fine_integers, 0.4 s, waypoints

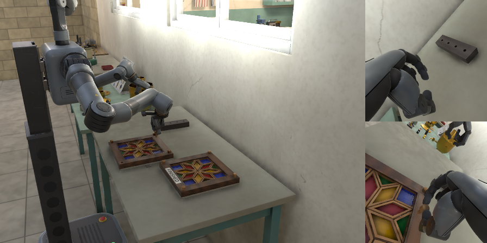R 401 -212 905, 1 7 -100, 21 97 7, 3, tips 16 32 107, 25 58 109, 6 45 64, -13 42 57. L 478 153 955, 0 1 -100, -94 34 0, 10, tips 18 -28 108, 26 -65 109, 6 -43 74, -13 -40 66. Base. Camera -137 -1606 1547, 41 84 -37, 90 -44 -2
40062,-21237,90544,3393,31190,1068,320,1634,3163,10729,2490,5753,10885,560,4513,6355,-1347,4196,5665,47783,15336,95549,-17957,25716,72,1028,1767,-2761,10762,2563,-6536,10929,560,-4343,7448,-1310,-4014,6634,0,0,0

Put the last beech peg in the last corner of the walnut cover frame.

25554,-29297,90309,-92,31456,985,0,1897,4208,10258,2392,4671,10259,560,4515,6345,-1324,4116,5710,47777,15345,95555,-17954,25705,78,1091,1765,-2734,10797,2507,-6546,10924,560,-4340,7417,-1334,-4047,6592,1,0,4
